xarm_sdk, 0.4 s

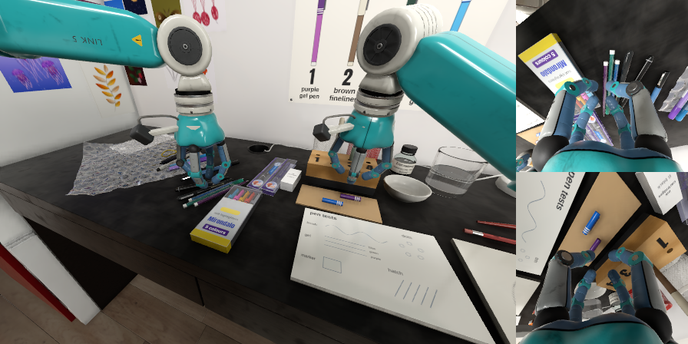R 510 -138 71, 20 -6 -98, 90 -38 21, 31, tips 0 -22 123, 22 0 123, 0 22 123, -22 0 123. L 466 152 60, -1 1 -100, -7 100 1, 20, tips 0 17 123, 17 0 123, 0 -17 123, -17 0 123. Camera 167 11 254, 86 11 -50, 12 -99 0
right.set_servo_cartesian([509.8, -137.6, 70.7, 168.1, -1.1, 67.6])
right.set_gripper_position(209)
right.move_thumb(0.0, -22.2, 122.9)
right.move_index(21.8, 0.0, 123.3)
right.move_middle(0.0, 22.1, 122.9)
right.move_ring(-21.9, 0.0, 123.0)
left.set_servo_cartesian([466.0, 152.3, 60.2, 179.7, -0.7, -175.8])
left.set_gripper_position(135)
left.move_thumb(0.0, 16.7, 123.2)
left.move_index(16.9, 0.0, 123.1)
left.move_middle(0.0, -16.7, 122.9)
left.move_ring(-16.8, 0.0, 123.0)

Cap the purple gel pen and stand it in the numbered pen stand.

right.set_servo_cartesian([504.8, -142.3, 61.5, 179.2, -0.4, 36.0])
right.set_gripper_position(208)
right.move_thumb(0.0, -22.6, 122.8)
right.move_index(21.7, 0.0, 122.9)
right.move_middle(0.0, 22.0, 122.8)
right.move_ring(-22.6, 0.0, 122.8)
left.set_servo_cartesian([465.9, 152.1, 59.9, 179.6, -0.7, -175.8])
left.set_gripper_position(138)
left.move_thumb(0.0, 16.9, 123.4)
left.move_index(16.5, 0.0, 123.3)
left.move_middle(0.0, -17.2, 123.0)
left.move_ring(-17.1, 0.0, 123.2)
